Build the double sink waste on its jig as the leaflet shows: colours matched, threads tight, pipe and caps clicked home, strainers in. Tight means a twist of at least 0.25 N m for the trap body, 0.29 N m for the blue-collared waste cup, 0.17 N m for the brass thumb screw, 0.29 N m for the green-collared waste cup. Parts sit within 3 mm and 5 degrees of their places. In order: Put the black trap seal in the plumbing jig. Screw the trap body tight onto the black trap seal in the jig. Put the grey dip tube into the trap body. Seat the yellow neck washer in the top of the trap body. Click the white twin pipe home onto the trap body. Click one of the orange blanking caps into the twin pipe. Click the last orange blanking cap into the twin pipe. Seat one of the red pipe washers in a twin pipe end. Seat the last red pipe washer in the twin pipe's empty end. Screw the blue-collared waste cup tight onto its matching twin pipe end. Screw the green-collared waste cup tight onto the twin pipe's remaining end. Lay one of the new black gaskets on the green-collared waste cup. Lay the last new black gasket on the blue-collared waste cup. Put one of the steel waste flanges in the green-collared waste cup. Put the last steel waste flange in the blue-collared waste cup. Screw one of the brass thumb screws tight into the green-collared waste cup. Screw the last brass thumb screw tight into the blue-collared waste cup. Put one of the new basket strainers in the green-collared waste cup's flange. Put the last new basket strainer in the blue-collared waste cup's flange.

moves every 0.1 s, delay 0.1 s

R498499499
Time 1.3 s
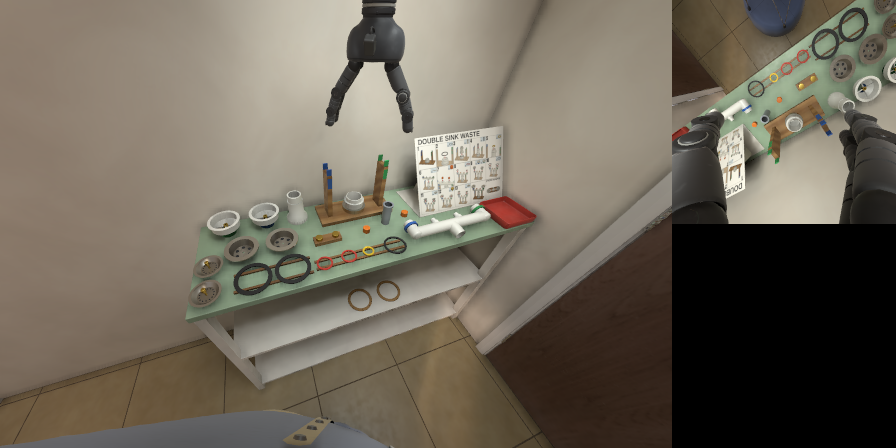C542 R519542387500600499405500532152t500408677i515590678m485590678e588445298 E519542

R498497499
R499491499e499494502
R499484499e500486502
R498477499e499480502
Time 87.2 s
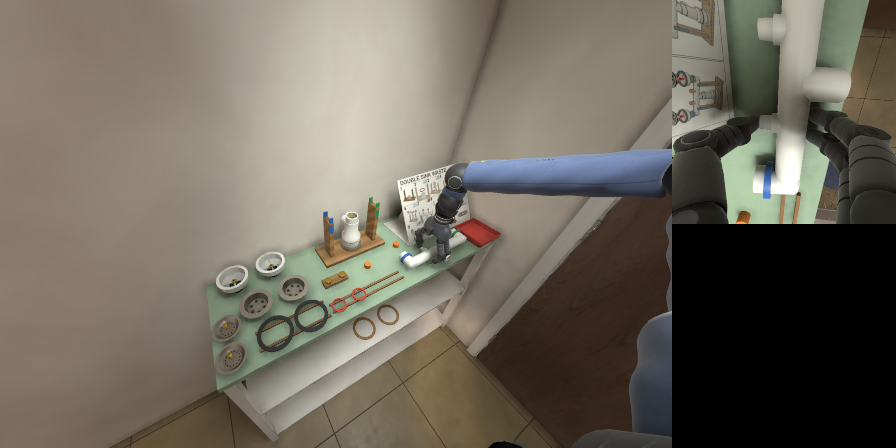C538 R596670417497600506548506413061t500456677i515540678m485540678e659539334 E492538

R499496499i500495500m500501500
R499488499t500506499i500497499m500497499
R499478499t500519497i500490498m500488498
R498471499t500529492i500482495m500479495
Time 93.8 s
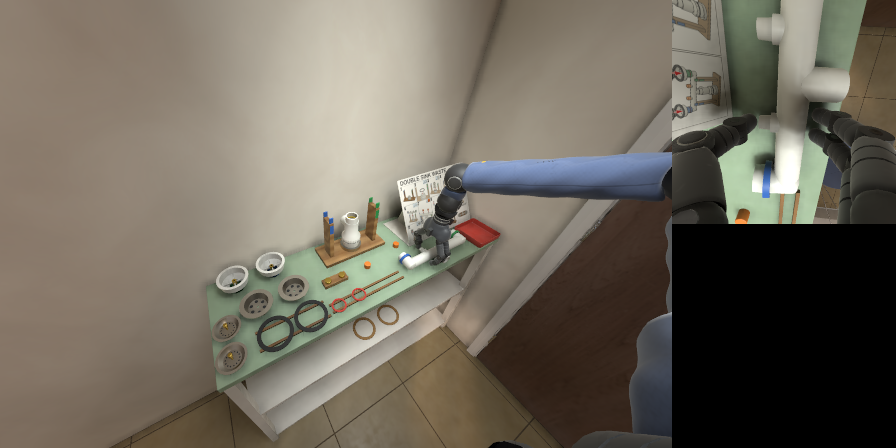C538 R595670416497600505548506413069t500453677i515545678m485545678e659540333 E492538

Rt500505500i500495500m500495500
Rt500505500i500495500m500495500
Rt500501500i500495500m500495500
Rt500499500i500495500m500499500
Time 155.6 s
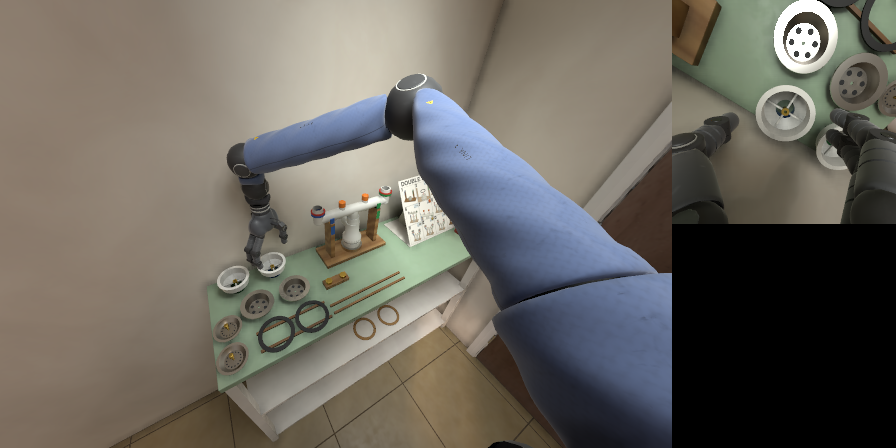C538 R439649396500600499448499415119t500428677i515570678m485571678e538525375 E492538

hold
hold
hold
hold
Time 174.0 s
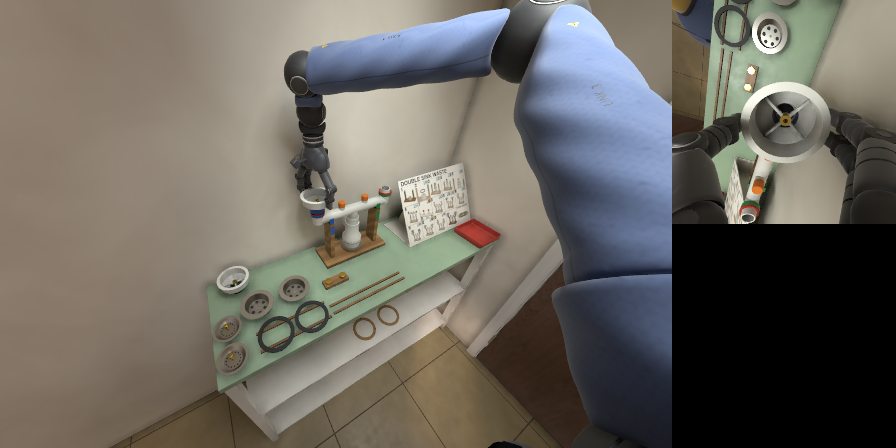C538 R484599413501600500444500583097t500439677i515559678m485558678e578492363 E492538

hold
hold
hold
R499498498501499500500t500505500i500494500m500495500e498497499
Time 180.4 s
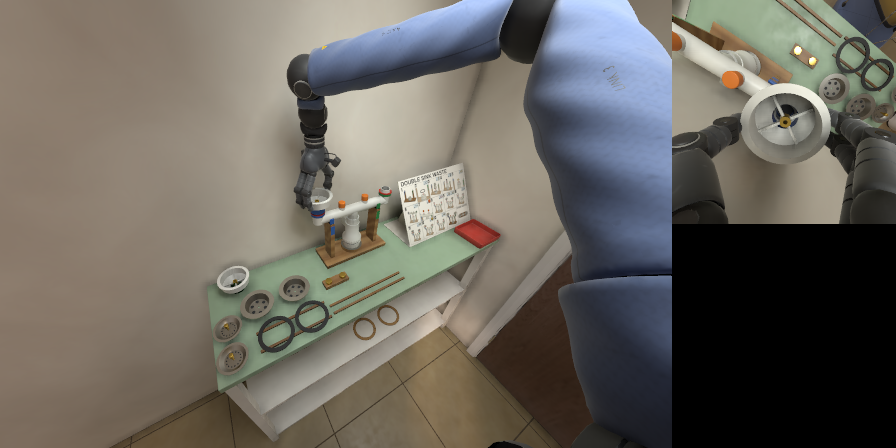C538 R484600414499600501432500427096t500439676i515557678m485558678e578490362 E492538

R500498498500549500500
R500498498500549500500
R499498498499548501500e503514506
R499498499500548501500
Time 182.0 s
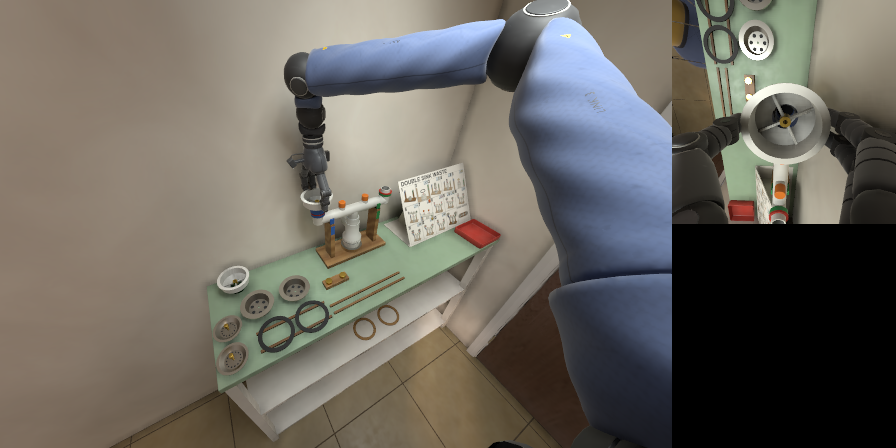C538 R484600413501600500453501589095t500439676i515557678m485558678e579498366 E492538

hold
R500498498t500508500i500492500m500491500e500498499
R500497498501498501500t500503500i500497500m500496500e500493497
Rt500499500i500501500m500501500e499491496
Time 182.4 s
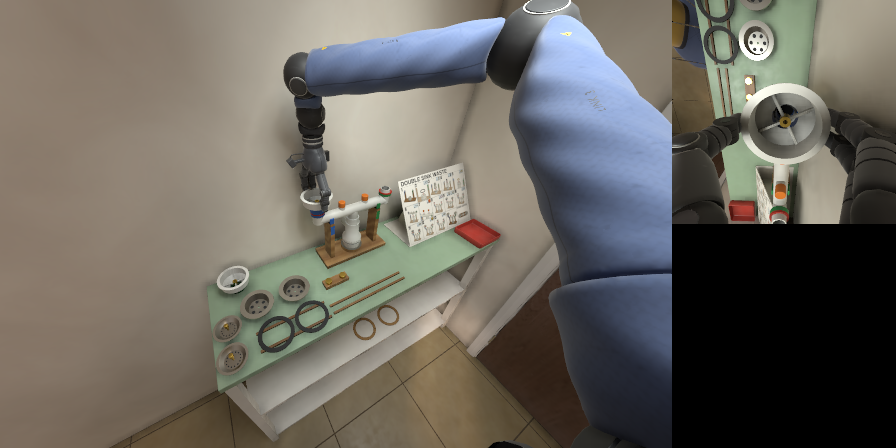C538 R484600413501600500453500588096t500439676i515557678m485558678e579497365 E492538

R500497498501496500500t500498500i500502500m500502500
R500498499501481500500t500497500i500503500m500503500
R500498499500465500500t500496500i500503500m500503500
R500498499500456500500t500495500i500506500m500506500
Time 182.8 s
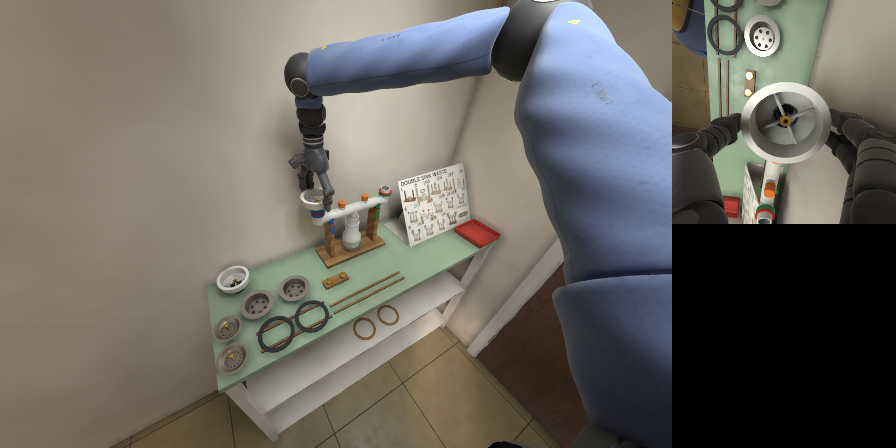C538 R484600413501600500431500572103t500436676i515562678m485561678e579494364 E492538

R499498499501453500500t500497500i500506500
R499499499501452500500i500504500m500503500e498491496
R499499499500451500500i500501500
R499499500500451500500i500499500e495489495
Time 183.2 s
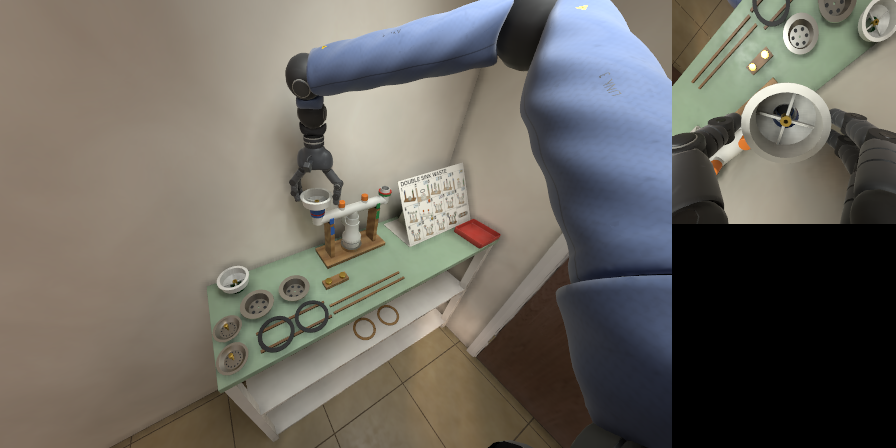C538 R484600414500600501400500508111t500433676i515567678m485566678e578489362 E492538

R499498500500452500500
R499498500501452500500
R499498499501452500500e493488494
R499499499500451500500
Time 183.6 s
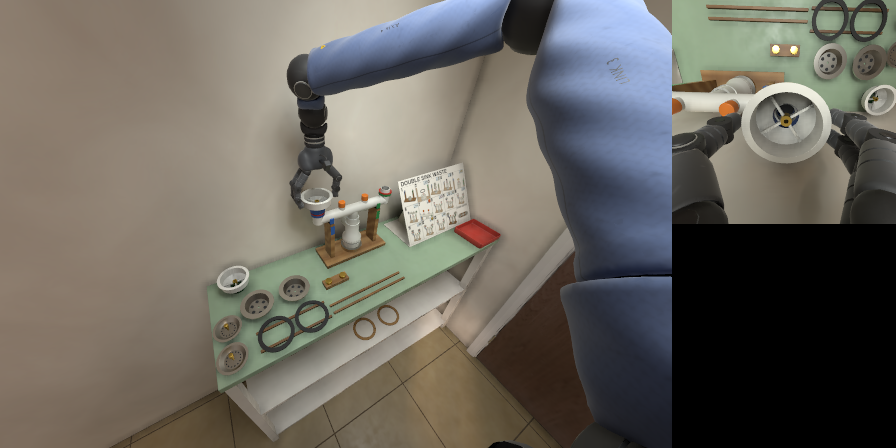C538 R484600414499600500420500439110t500433676i515566678m485566678e576483358 E492538

R498498499500451500500e490487494
R498498499501451500500
R498499499501450500500
R498499499500450500500e487486492
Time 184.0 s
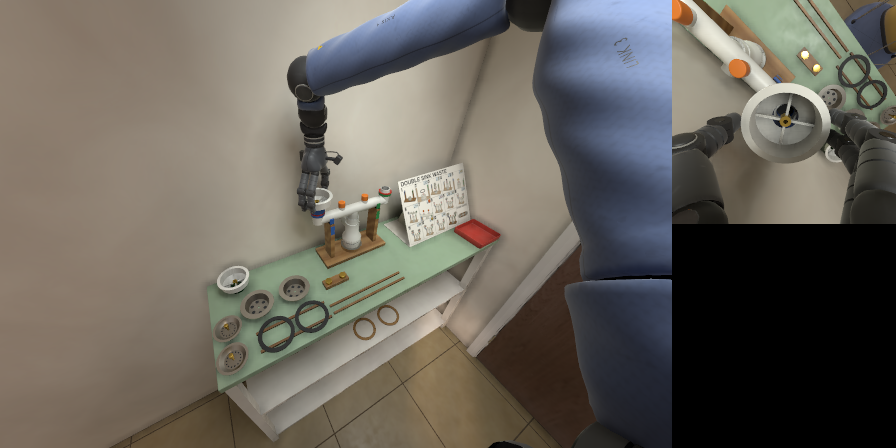C538 R484600414499600500483500401110t500433676i515566678m485566678e572477355 E492538

R498498499500450500500
R498497499501449500500
R498499498501449500500
R499499498501449500500e484485490
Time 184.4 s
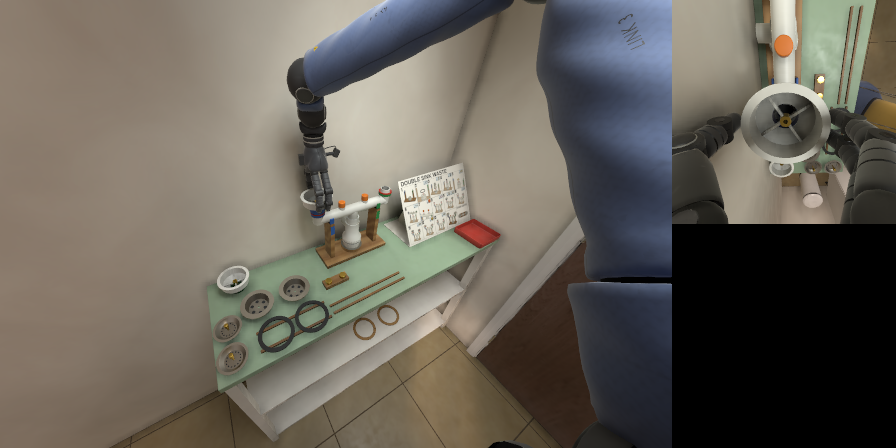C538 R483600414499600499557500418110t500433676i515566678m485566678e566470351 E492538

R499499498500449500500
R498497498500448500500
R499498498501447500500
R499499498501447500500e480485488
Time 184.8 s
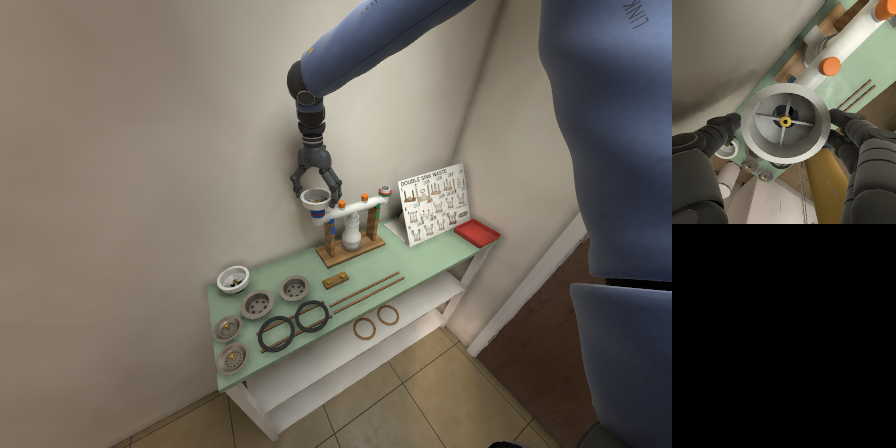C538 R483600414500600499598500482110t500433676i515566678m485566678e559462345 E492538

R500499497500448500500
R499498497500448500500
R499498498501449500500e487494493
R500498498501453500500e494499498
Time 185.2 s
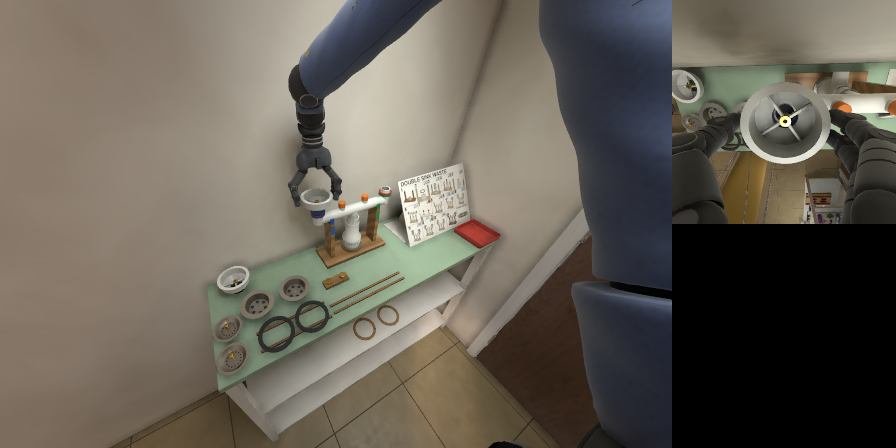C538 R483600414501600500582500557110t500433676i515566678m485566678e552456340 E492538

R500499498500469500500
R500499499500488500500
hold
hold
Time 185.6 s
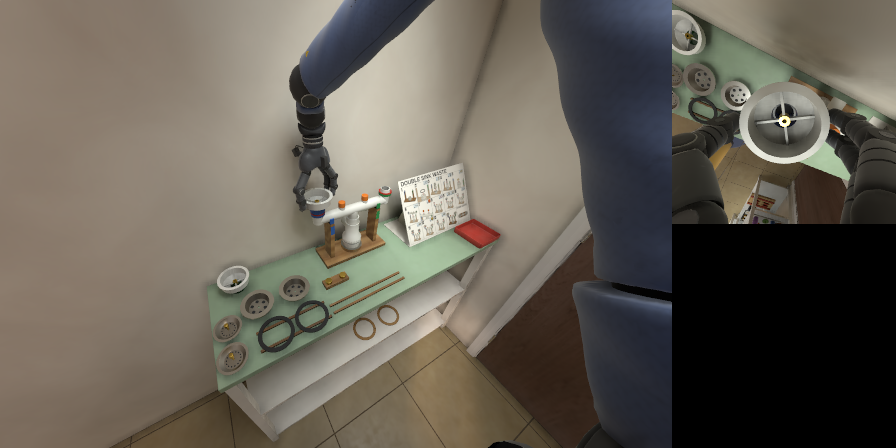C538 R484600414501600500563500578110t500433676i515566678m485566678e551456339 E492538

R498498498t500502500i500497500m500498500e505507507
Rt500505500i500495500m500495500e508509510
R499499499500501500500i500495500
Ri500494500m500495500e507509509
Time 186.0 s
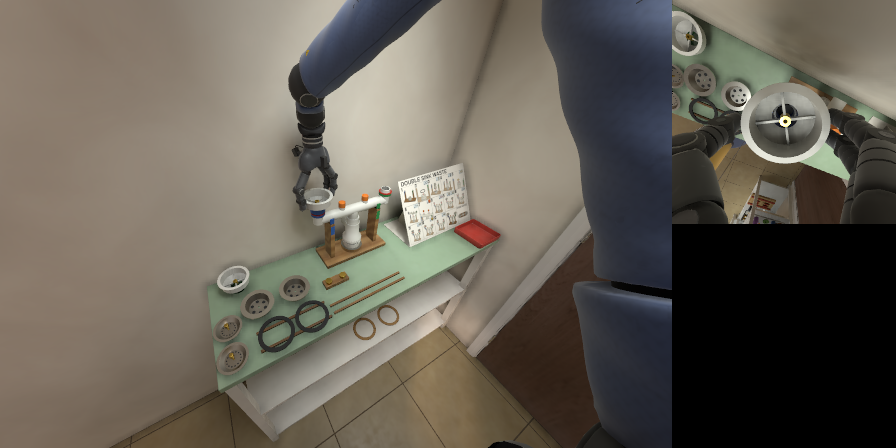C538 R483600414500600500564500577103t500437676i515562678m485562678e553457341 E492538

R499499499500501500500t500502500i500494500m500495500
R499499499500504500500t500502500i500499500m500500499e510512511
R498498499500517500500t500500501i500498500m500499500e519522518
R499498499500532500500t500507500i500493500m500494500
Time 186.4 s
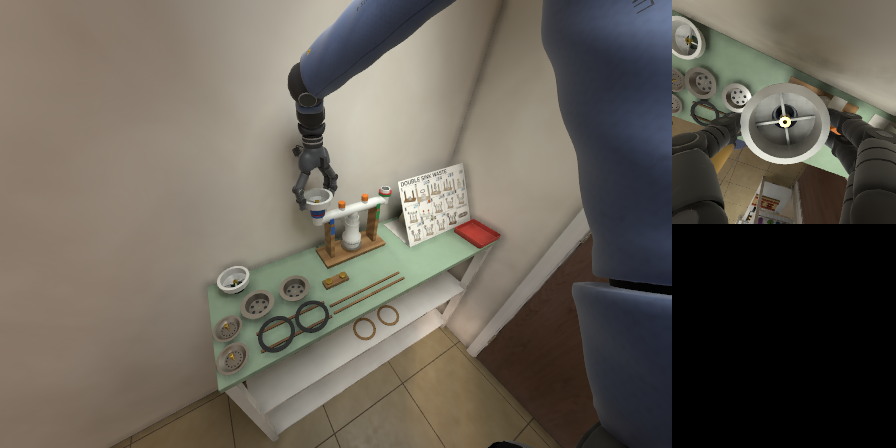C538 R483600414500600500572500569100t500438676i515560678m485561678e560462345 E492538

R499499499500544500500t500513500i500487500m500487500
R498499499500550500500t500516500i500487500m500487500
R498498499500551500500t500518500i500485500m500486500
R499498499500551499500
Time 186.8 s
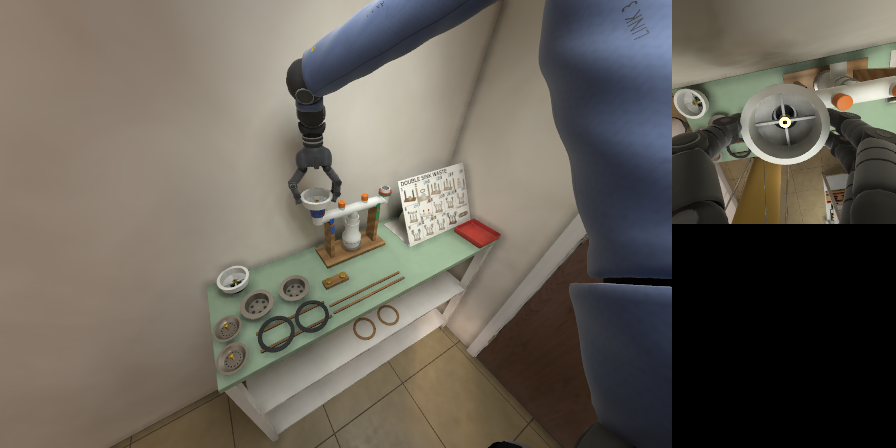C538 R483600414499600500600501506095t500440677i515557678m485558678e567470351 E492538

R499498499500551499500t500517499m500486500
R499498500500550500500
R499498499500550500500e506517511
R499498499499550499500
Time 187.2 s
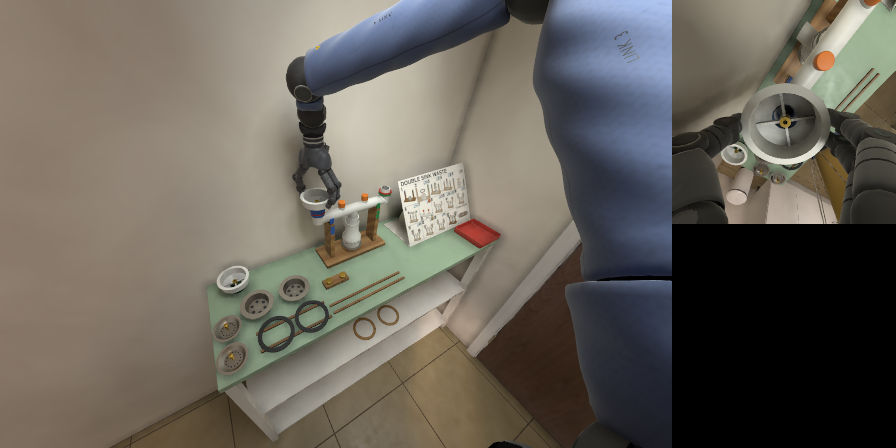C538 R483600414499600500576501435095t500440677i515557678m485558678e572478356 E492538

R499498499499550499500
R499498499500550500500e506517510
R499498499500550500500
R500498499499550500500
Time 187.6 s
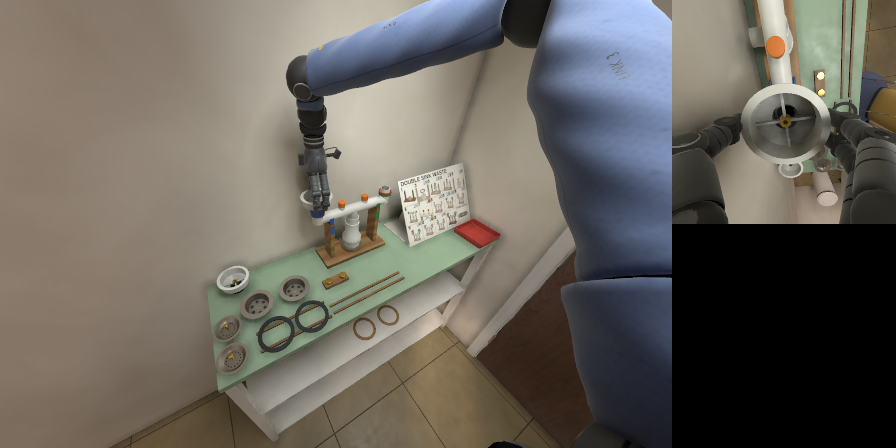C538 R484600414499600500510500401095t500440676i515557678m485558678e576485359 E492538

R499498499499550500500e503516508
R499498499499549500500
R499498499499549500500
R500498499499548500500e503515507
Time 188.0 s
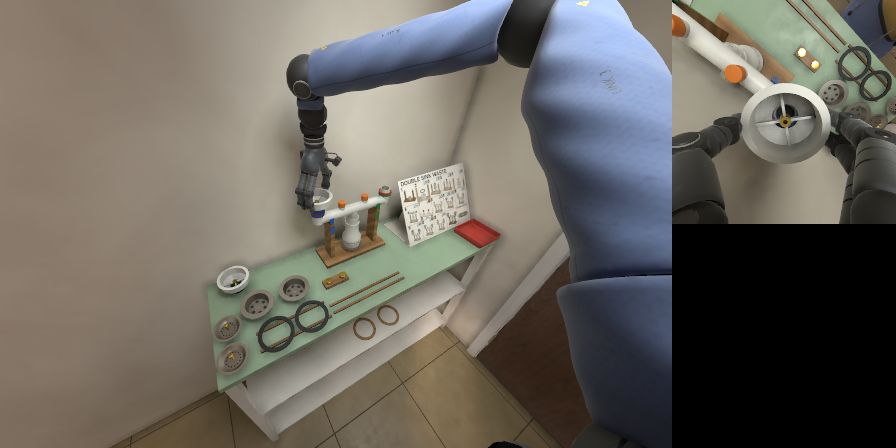C538 R484600414499600500440500420095t500440676i515557678m485558678e579491363 E492538

R499498499499548500500
R499498499499548500500
R499498499500547501500e503513506
R499498499500542501500e501506503
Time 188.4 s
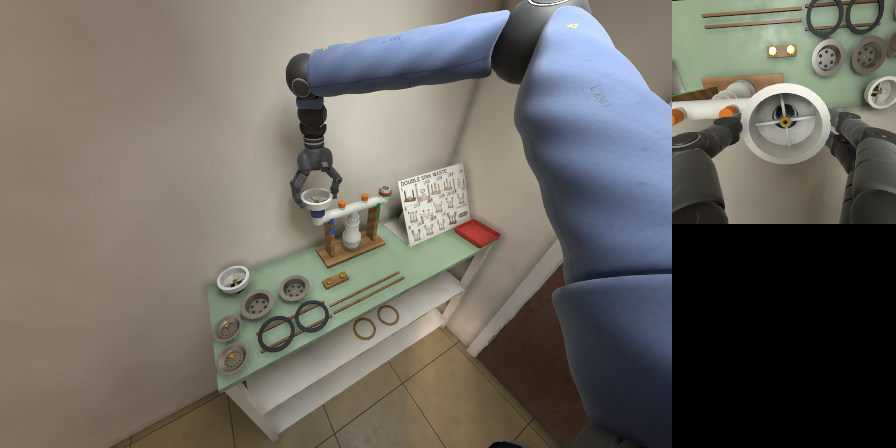C538 R484601414500600501402500480095t500440676i515558678m485558678e580496365 E492538

R499498499499530501500e498497499
R499498499499520501500e496490496
R499498499500517500500e496488495
R500497499500516501500e496488495
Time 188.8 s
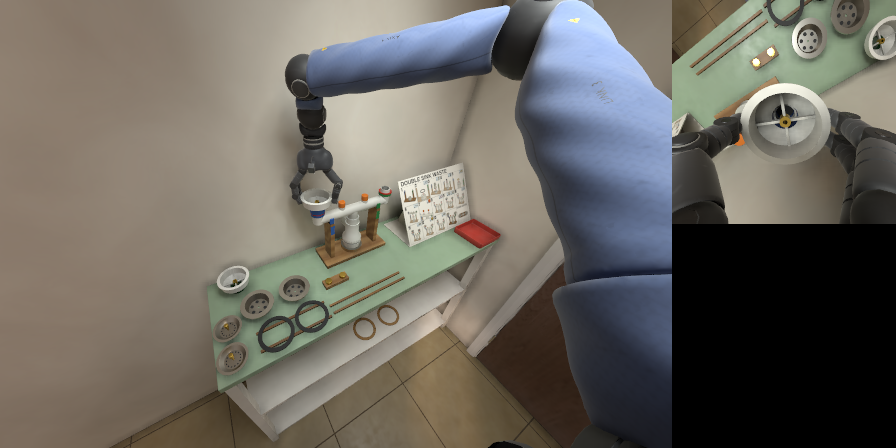C538 R484601414501600500401501517095t500440676i515557678m485558678e578492363 E492538

R500498500500516501500e497487494
R500498499500516501500e496487494
R500497499501516501500e497490495
R499498499501514501500
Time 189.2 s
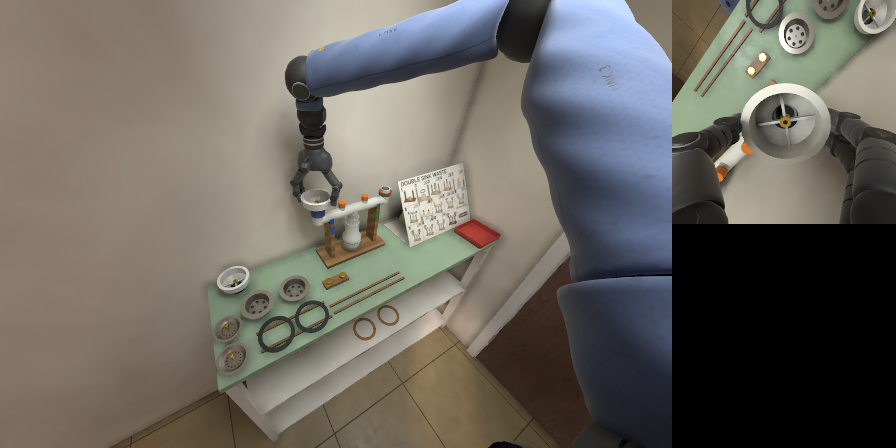C538 R484601414501600500408500540095t500440676i515557678m485558678e576486361 E492538

R500498499500510501500
R500497500500507501500
R500498499501506500500
R499499498500498500500
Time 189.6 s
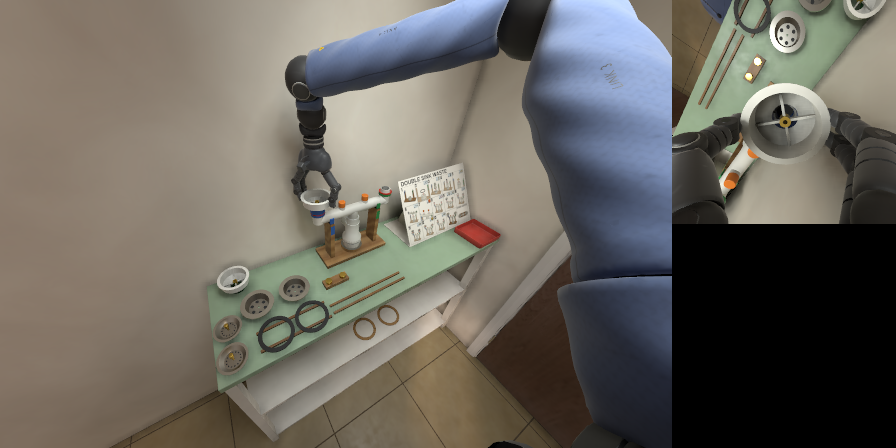C538 R484601414501600500413500550095t500440676i515557678m485558678e576487361 E492538

hold
hold
hold
hold
Rt500510500i500491500m500492500
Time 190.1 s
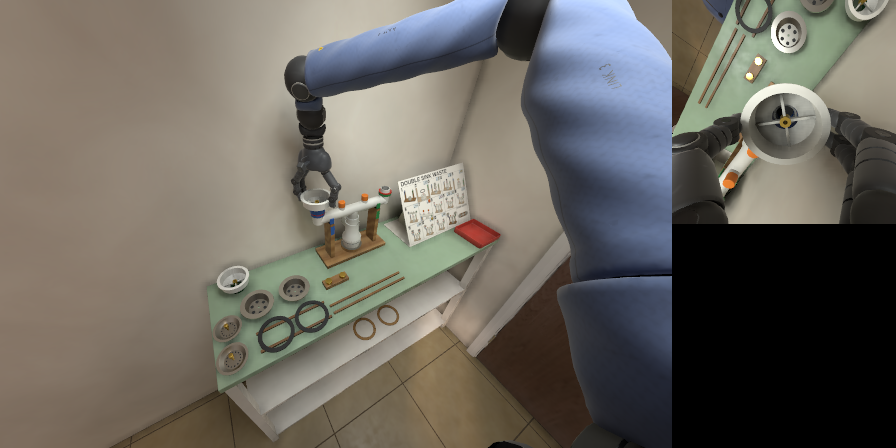C538 R484601413501600500412501547098t500438676i515559678m485559678e576487361 E492538

Rt500502500i500498500m500498500
Rt500499500i500501500m500501500
Rt500498500i500502500m500502500
Rt500497500i500503500m500503500
Rt500494500i500506500m500506500
Rt500489500i500512500m500512500
Rt500492500i500510500m500510500
Ri500505500m500505500
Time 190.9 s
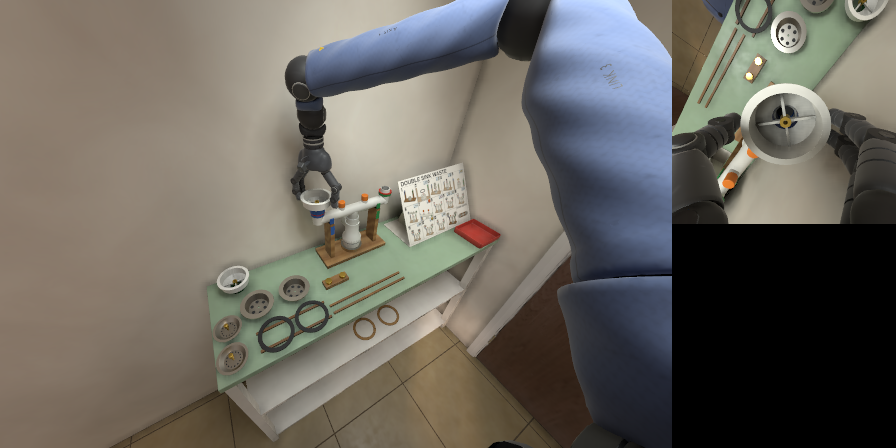C538 R484601413500600500412500547119t500429676i515570678m485570678e576487361 E492538

Ri500501500
hold
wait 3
R499485499
R498473498e497487493
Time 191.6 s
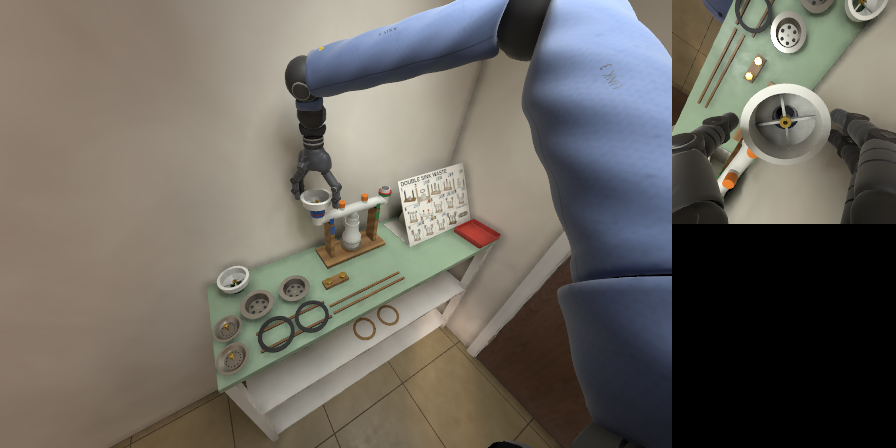C538 R484600413500600500412500547120t500428676i515571678m485571678e576486360 E492538

R494471493500499500500e492478488
R488477487500498500500e487476487
R479484480500496500500e484482491
R473492476500494500500
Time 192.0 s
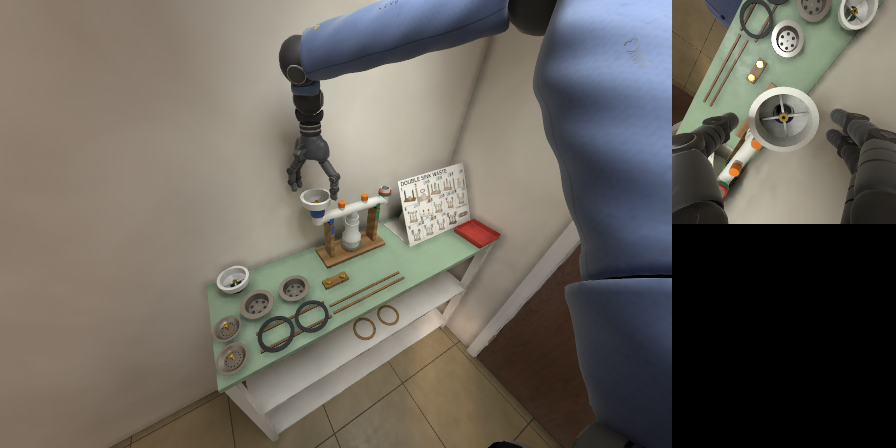C538 R480589410500600500411500545120t500428676i515571678m485571678e572476355 E492538

R468503475500492499500
R465511476500490500500
R462520477500488500500e473509508
R460527478500486500500e471518512
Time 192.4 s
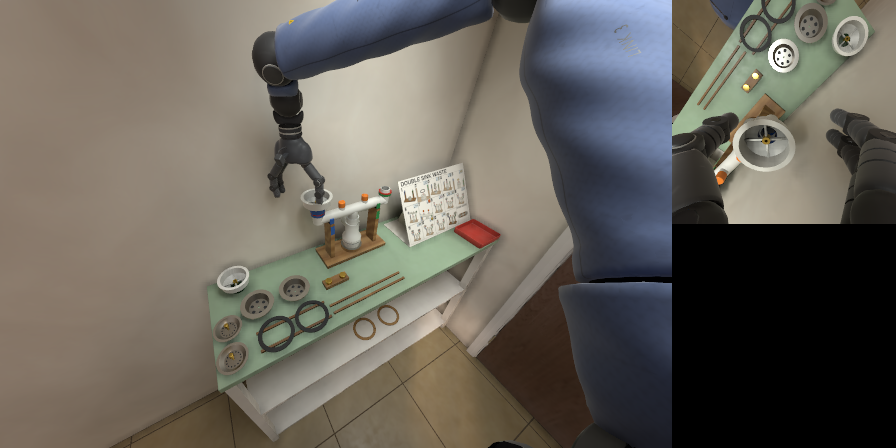C538 R467592400501600500406500533120t500428676i515571678m485571678e562477356 E492538

R456534480500483500500
R454542482500480501500
R454546483500479501500
R455547484500478501500e455525510
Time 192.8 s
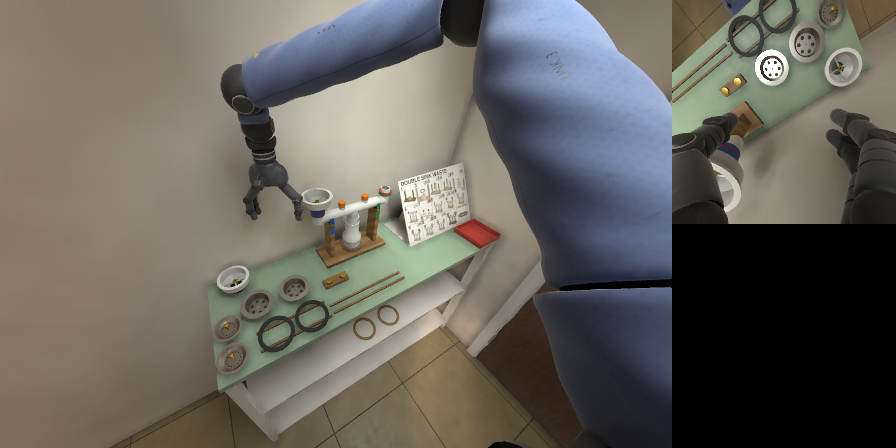C538 R448608392501600500400501506120t500428676i515571678m485571678e545487362 E492538

R455547485501478501500e453525507
R454547485501479501500e452528505
R454548484501480501500e451531503
R454546485501482501500e452531500
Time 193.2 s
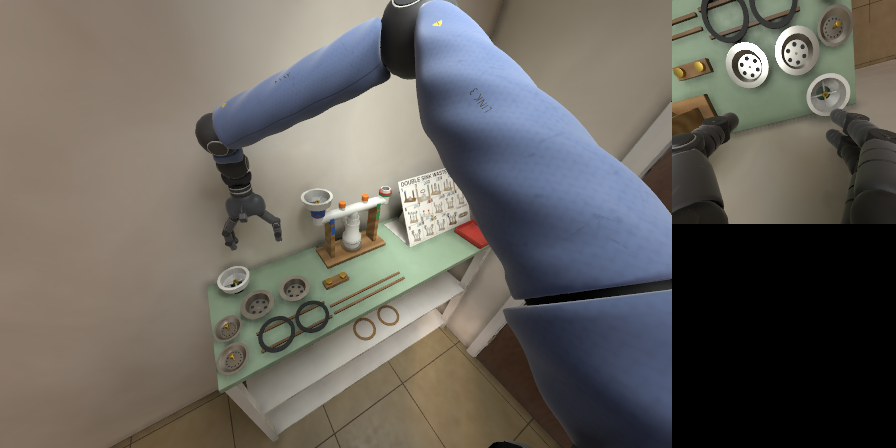C538 R429630386501600500403501474120t500428676i515571678m485571678e523498363 E492538

R457542486501485501500e454530498
R461537487501488501500e459529497
R469527489501492501500e469524497
R480517492e480518498
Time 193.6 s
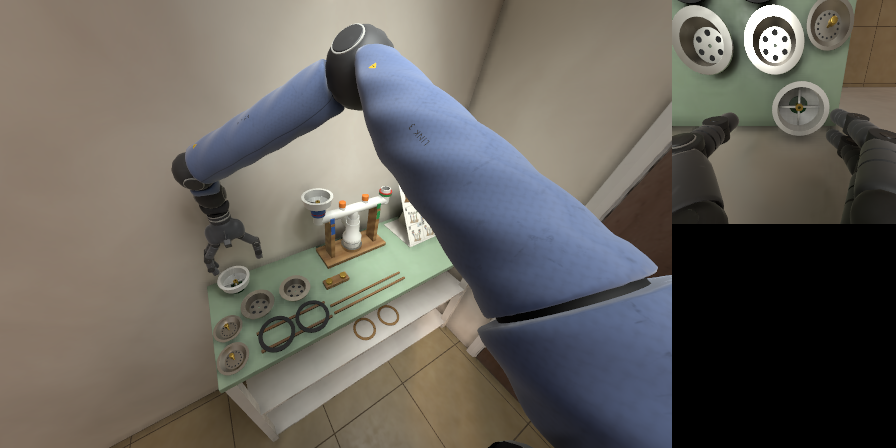C538 R411648380501600500411501454120t500428676i515571678m485571678e505509361 E492538

R490507495501499501500e491509499
R498501498
R501499499500500501500
hold
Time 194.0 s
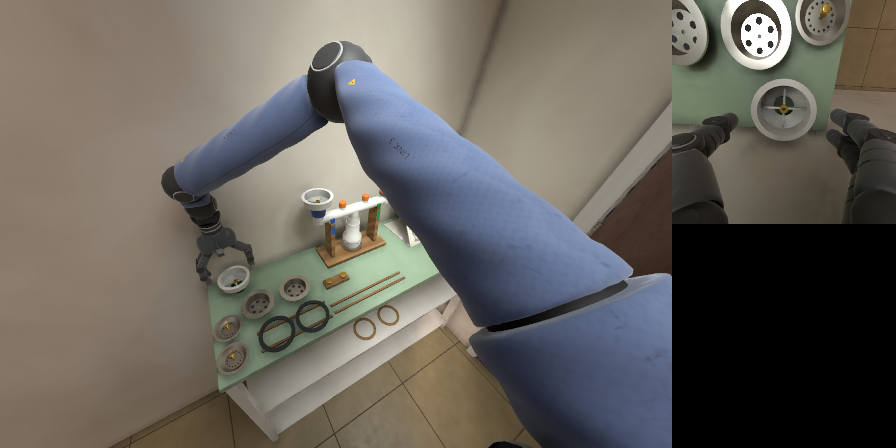C538 R408651379500600501412500453120t500428676i515571678m485571678e503511361 E492538

hold
hold
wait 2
R500498500
R501498500
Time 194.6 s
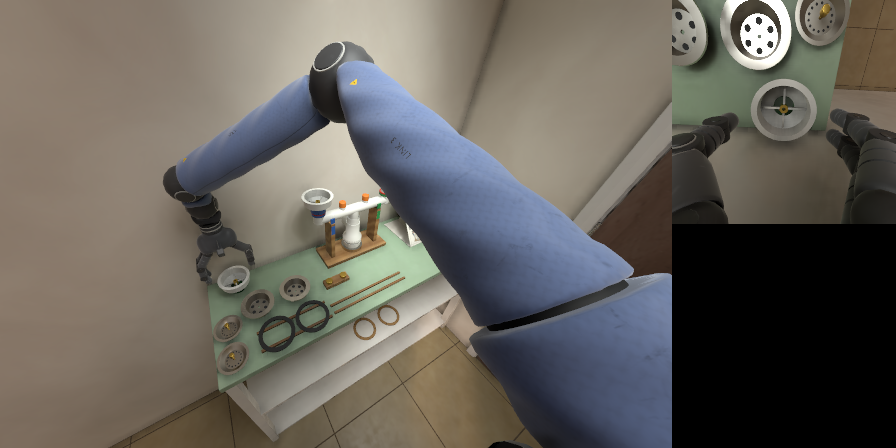C538 R408651379500600500412500453120t500428676i515571678m485571678e503511361 E492538

hold
R501499499
hold
hold
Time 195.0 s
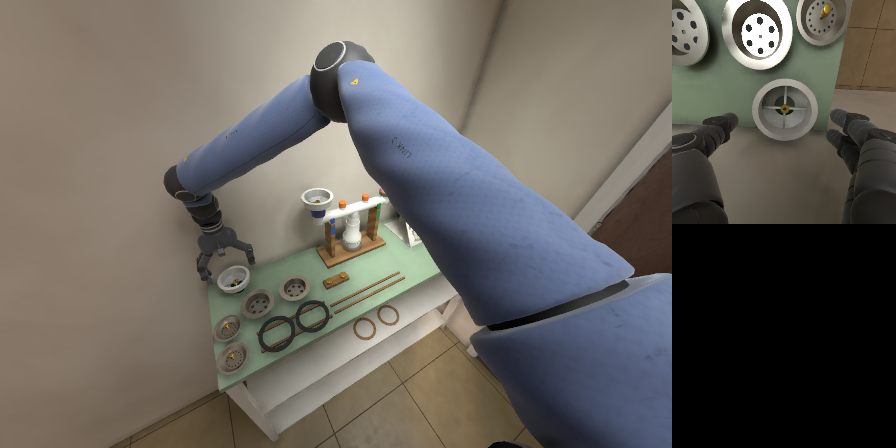C538 R408651379500600500412500453120t500428676i515571678m485571678e504511361 E492538

R500509499
R501520499
R501524499e498527508
R500522499e500530509
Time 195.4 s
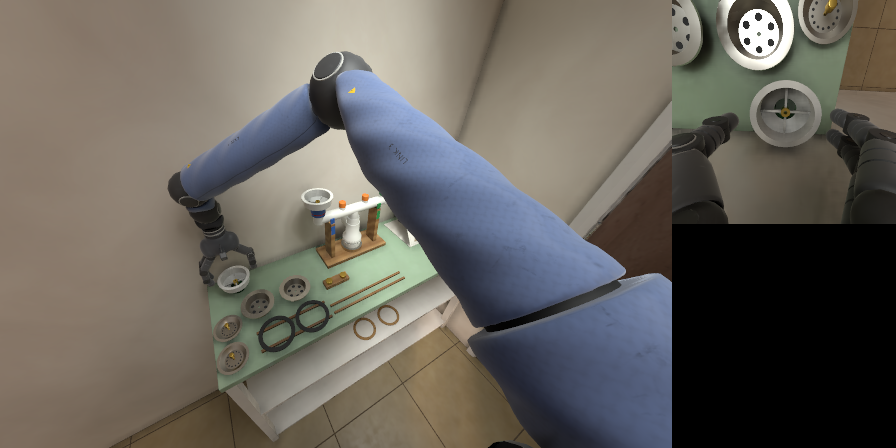C538 R408658379500600500412500453120t500428676i515571678m485571678e503517363 E492538

R500518499500500500500e501524507
R501513499
hold
R500501499
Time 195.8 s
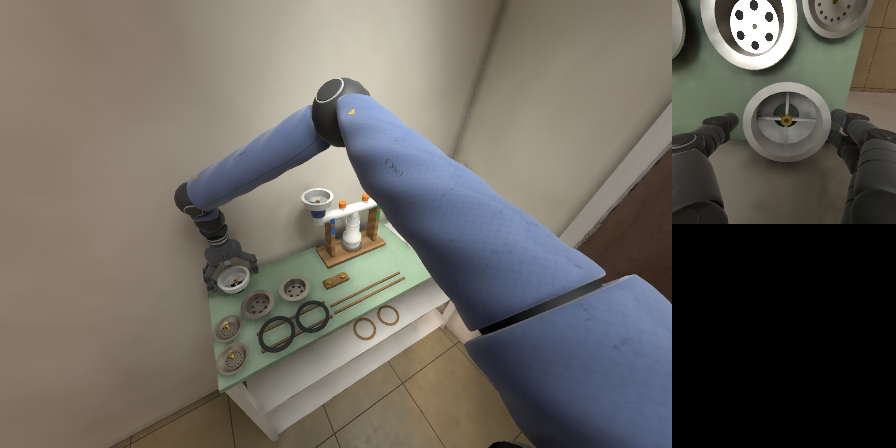C538 R408664379500600500412500453120t500428676i515571678m485571678e503523365 E492538

R500499499
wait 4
Rt500506500i500495500m500495500
R499498499500499500500
Ri500495500m500495500
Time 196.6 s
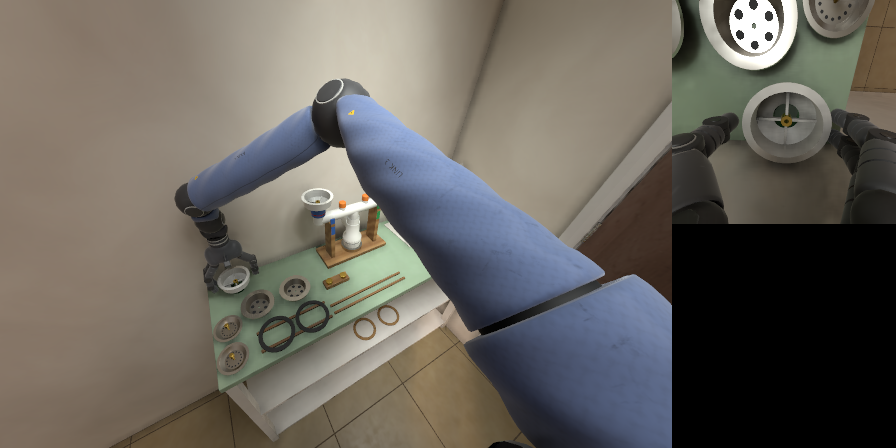C538 R408664379500600500412500453115t500430676i515569678m485569678e503523365 E492538

Ri500495500m500495500
Ri500495500m500495500
Rt500502500i500495500m500495500
Rt500503500i500495500m500495500
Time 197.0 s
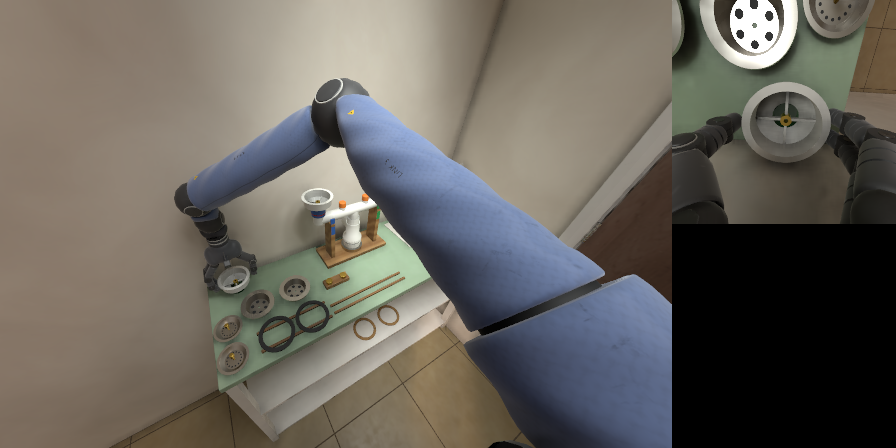C538 R408664379500600500412500452107t500434676i515563678m485563678e503523365 E492538

Rt500504500i500495500m500495500
Rt500504500i500495500m500495500
R500497499t500499500i500499500m500499500
R500489499t500503501i500497500m500497500
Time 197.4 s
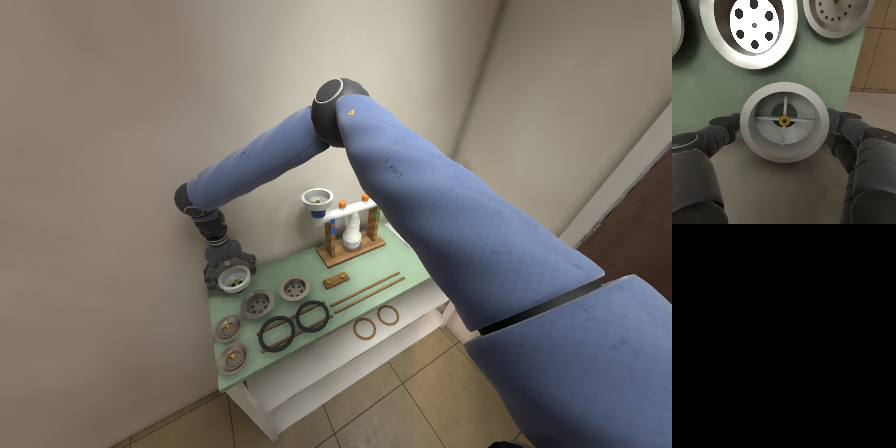C538 R408664379500600500412500452101t500436676i515559678m485559678e503523365 E492538

R502481498500497500500t500508501i500495500m500495500
R510476498500484500500t500512500i500492500m500492500
R520473497500469500500t500511500e514466495
R533469497500459500500t500512500i500490500m500490500e523456494
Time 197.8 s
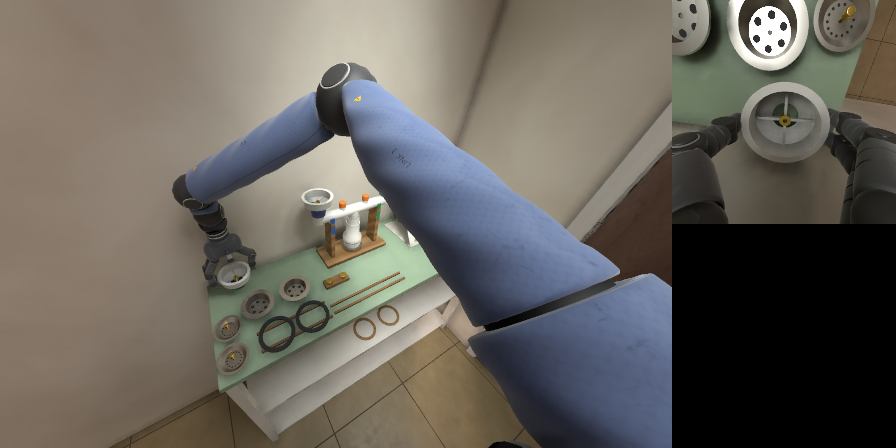C538 R413655378500600500426500433098t500438677i515558678m485558678e508513363 E492538

R544466497500454500500t500511500e532451493
R552464497500453500500e538449491
R556463497500453499500e541449488
R558464499500454499500e542452486
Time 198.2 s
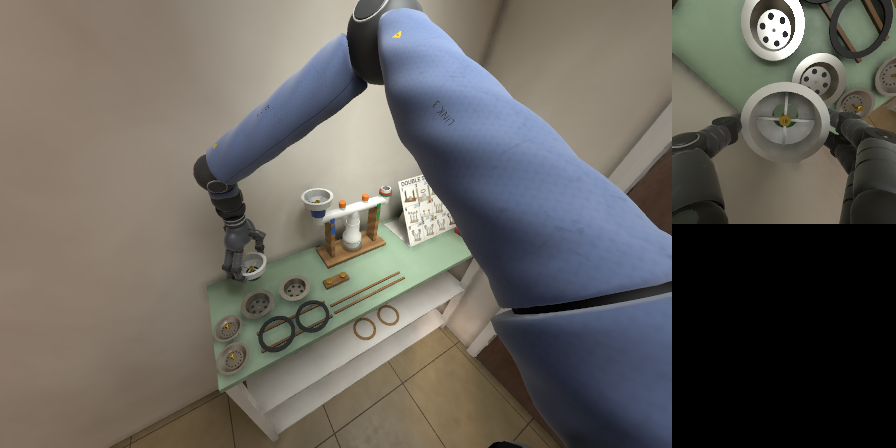C538 R434640378499600501487501401097t500438677i515558678m485557678e524490359 E492538

R559465500499455499500e543454483
R559466501499457499500e543457481
R559467503499459499500e543460479
R560469505499461499500e542464477
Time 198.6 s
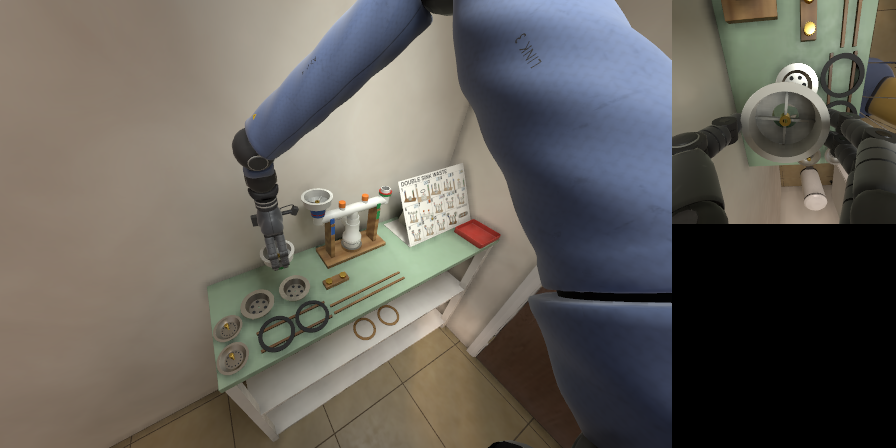C538 R459626379499600500550501413097t500438677i515558678m485557678e543470350 E492538

R561470507500463499500e542467476
R560470509500465499500e541471476
R560472511500467499500e539474476
R560474515500469499500e536478477
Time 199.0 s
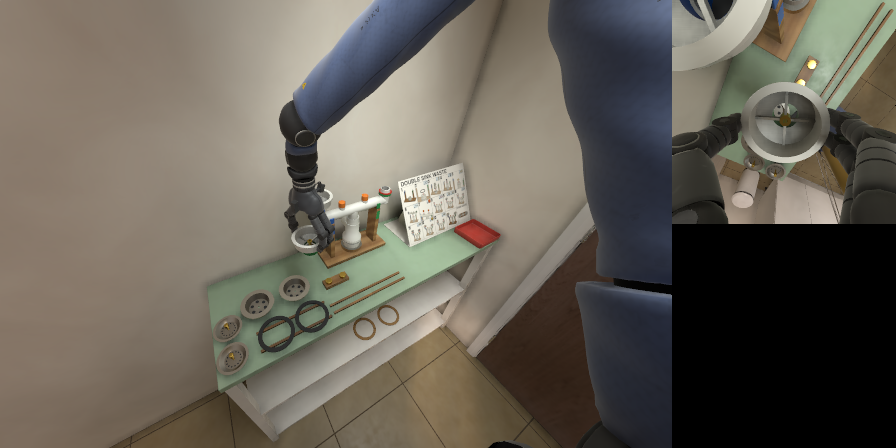C538 R485614383499600500587501451097t500438677i515558678m485557678e562456339 E492538

R560475519500470499500e537484480
R559478522500472498500e546497489
R558480526500474499500e554510498
R557482531500476499500e553516503
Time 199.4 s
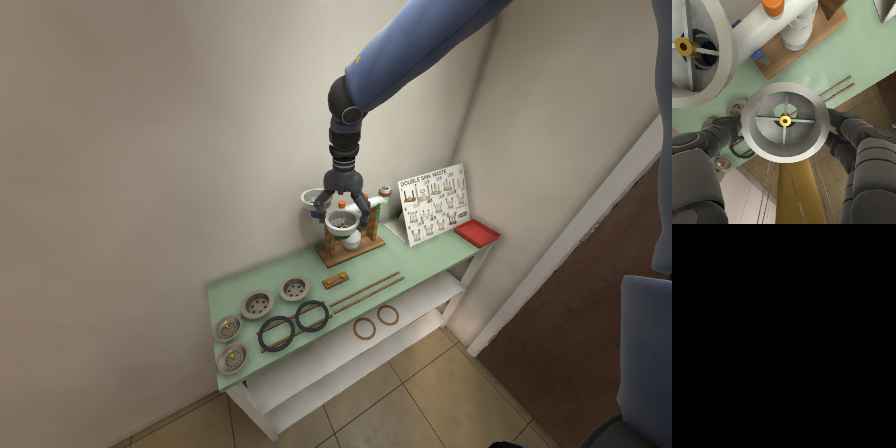C538 R511604393499600500600501492097t500438677i515558678m485557678e583453333 E492538

R555484536500477499500e547520505
R551486539500479498500e538522507
R549486542500481498500e532524509
R546487545501483499500e532530514
